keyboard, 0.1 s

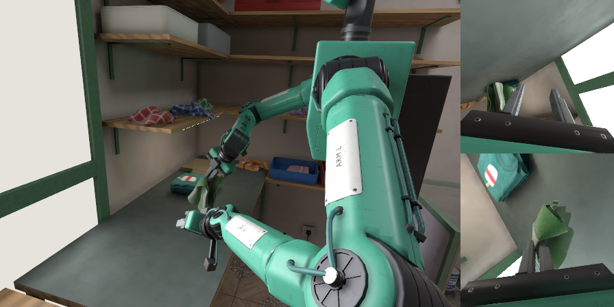R -66 378 950, -49 81 33, 65 59 -48, 7. L -102 421 657, -56 48 68, -81 -50 -32, 46. Base. Camera 1387, 1 28 96, 100 -5 0

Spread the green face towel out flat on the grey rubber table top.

R> d3 f2 w3 k1 e3 l1 x1
